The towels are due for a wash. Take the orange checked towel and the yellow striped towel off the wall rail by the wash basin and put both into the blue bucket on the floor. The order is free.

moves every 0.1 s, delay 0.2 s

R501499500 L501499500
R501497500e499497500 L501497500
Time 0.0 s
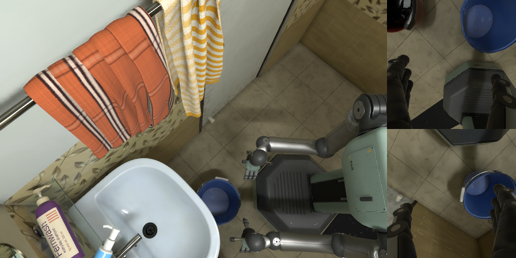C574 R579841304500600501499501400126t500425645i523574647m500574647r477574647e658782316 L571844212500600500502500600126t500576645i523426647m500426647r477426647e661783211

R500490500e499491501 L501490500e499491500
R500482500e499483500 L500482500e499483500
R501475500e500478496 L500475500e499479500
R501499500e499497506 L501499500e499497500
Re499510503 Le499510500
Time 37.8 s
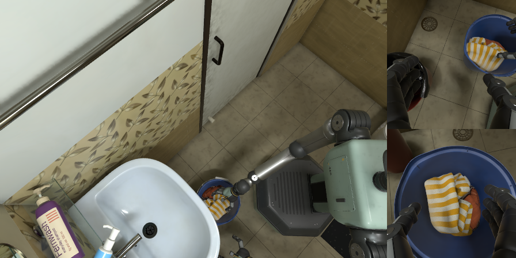C574 R546891258455583468442500582103t500439645i523560647m500560647r477560647e647818326 L552861193452584527551502586105t500563645i523440647m500440647r477440647e647775137

R519455512500502500500
R517461511500502501500
R514470509499501501500
R510480506499500501500
R505490503
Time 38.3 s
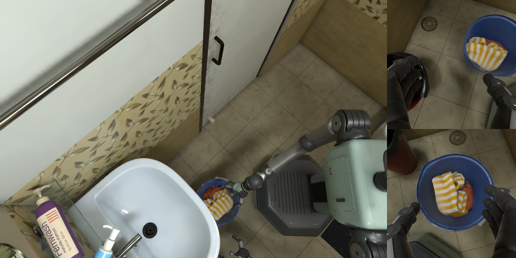C574 R556867264453583470446500584104t500438645i523560647m500560647r477560647e659819333 L552861193452584527551502586105t500563645i523440647m500440647r477440647e647775137

R502495501
hold
hold
hold
hold
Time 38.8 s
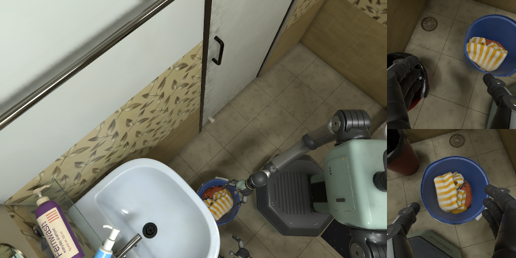C574 R558863265453583470446500584104t500438645i523560647m500560647r477560647e661819334 L552861193452584527551502586105t500563645i523440647m500440647r477440647e647775137

hold
hold
hold
hold
hold
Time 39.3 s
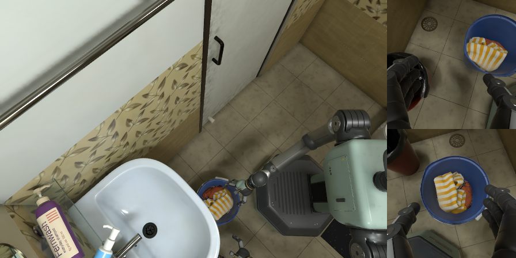C574 R558863265453583470446500584104t500438645i523560647m500560647r477560647e661819334 L552861193452584527551502586105t500563645i523440647m500440647r477440647e647775137

hold
hold
hold
hold
hold
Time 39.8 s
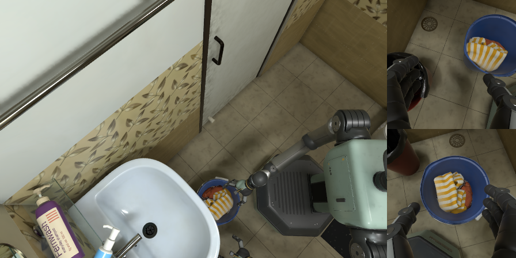C574 R558863265453583470446500584104t500438645i523560647m500560647r477560647e661819334 L552861193452584527551502586105t500563645i523440647m500440647r477440647e647775137

done
